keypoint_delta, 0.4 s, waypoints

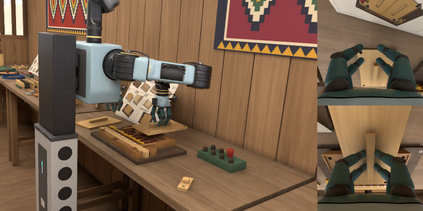R 35 418 1508, 0 100 0, 59 0 -81, 11, tips 18 -13 130, 19 14 130, -19 14 130, -19 -13 130. L -235 446 1857, 0 100 0, 76 0 -65, 29, tips 19 23 131, 19 -22 131, -19 -23 131, -19 23 132. Base. Camera 1313, 1 22 98, 100 -6 0

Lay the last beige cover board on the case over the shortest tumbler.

R501500502507500491494500508t500526484i500459470m500459470r500539472 L502500502496500503504500497t500500500i500500500m500500500r500500500 B483493500
